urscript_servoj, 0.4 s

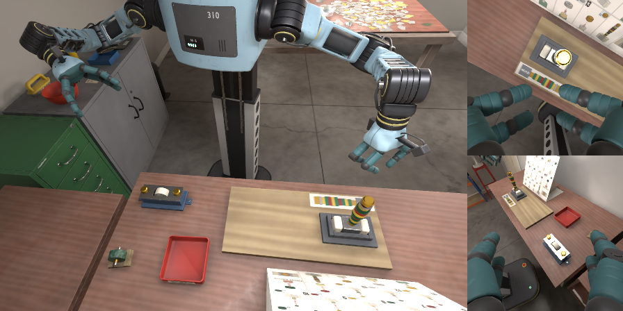R joints -15 61 30 126 -65 77 -129, 389 -235 384, 24 80 -55, 92 -37 -12, 112, tips 19 -66 131, 19 66 131, -19 66 131, -19 -66 131. L joints -40 59 54 116 -114 101 -50, 327 535 272, 13 12 -98, 66 -75 0, 27, tips 19 22 109, 19 -21 109, -19 -21 109, -19 21 109. Torso joints 818. Base. Camera 784 346 775, -59 -26 -76, -34 94 -6
servoj([-0.2616, 1.0650, 0.5161, 2.1923, -1.1289, 1.3476, -2.2478]) # right
rq_move(0) # right
set_thumb([0.019, -0.066, 0.131]) # right
set_index([0.019, 0.066, 0.131]) # right
set_middle([-0.019, 0.066, 0.131]) # right
set_ring([-0.019, -0.066, 0.131]) # right
servoj([-0.6962, 1.0310, 0.9438, 2.0298, -1.9962, 1.7573, -0.8681]) # left
rq_move(193) # left
set_thumb([0.019, 0.022, 0.109]) # left
set_index([0.019, -0.021, 0.109]) # left
set_middle([-0.019, -0.021, 0.109]) # left
set_ring([-0.019, 0.021, 0.109]) # left
set_torso([0.818])
set_base([0.000, 0.000, 0.0000])

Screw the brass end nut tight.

servoj([-0.5919, 1.2478, 0.7246, 1.8062, -1.8770, 1.6747, -0.6268]) # left
set_index([0.019, -0.022, 0.109]) # left
set_middle([-0.019, -0.022, 0.110]) # left
set_ring([-0.019, 0.022, 0.110]) # left
